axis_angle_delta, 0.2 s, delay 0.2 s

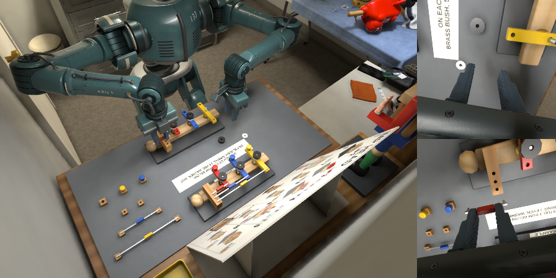R 403 -250 1011, 1 0 -100, 1 100 0, 25. L 421 20 977, 0 1 -100, -99 11 0, 35. Base. Camera 895 -431 1699, -48 36 -80, 58 82 2

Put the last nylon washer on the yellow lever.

right position: -2.7 4.9 -0.8; rotation: 0.81 0.59 0.07 0.4; gripper: 0.0
left position: 3.2 2.0 -3.3; rotation: 0.00 0.00 -1.00 49.0
base: 0.0 0.0 0.0
